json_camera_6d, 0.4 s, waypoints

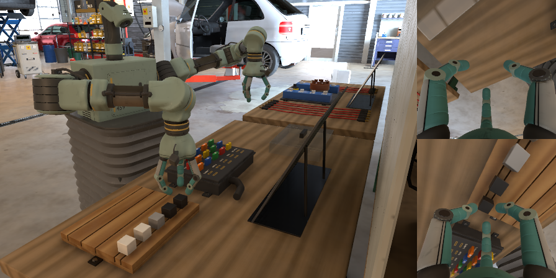R -76 124 817, 0 94 34, -87 -17 47, 39, tips 0 -27 147, 24 14 146, -24 14 147. L 189 -179 1341, 1 94 34, -49 30 -82, 71, tips 0 43 146, 37 -22 146, -37 -22 146. Base. Camera 1334, -1 -94 -34
{"right": {"position": [-0.076, 0.124, 0.817], "rotation": [-0.496, 0.301, -0.814, -0.868, -0.167, 0.468], "gripper": 0.039, "thumb": [0.000, -0.027, 0.147], "index": [0.024, 0.014, 0.146], "middle": [-0.024, 0.014, 0.147]}, "left": {"position": [0.189, -0.179, 1.341], "rotation": [0.870, 0.164, -0.465, -0.493, 0.301, -0.816], "gripper": 0.071, "thumb": [0.000, 0.043, 0.146], "index": [0.037, -0.022, 0.146], "middle": [-0.037, -0.022, 0.146]}, "base": [0.000, 0.000, 0.000]}

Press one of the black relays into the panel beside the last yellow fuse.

{"right": {"position": [-0.076, 0.128, 0.817], "rotation": [-0.499, 0.297, -0.814, -0.867, -0.166, 0.470], "gripper": 0.039, "thumb": [0.000, -0.027, 0.146], "index": [0.024, 0.014, 0.146], "middle": [-0.024, 0.014, 0.147]}, "left": {"position": [0.189, -0.179, 1.341], "rotation": [0.870, 0.164, -0.465, -0.493, 0.301, -0.816], "gripper": 0.071, "thumb": [0.000, 0.043, 0.147], "index": [0.038, -0.022, 0.146], "middle": [-0.038, -0.022, 0.146]}, "base": [0.000, 0.000, 0.000]}
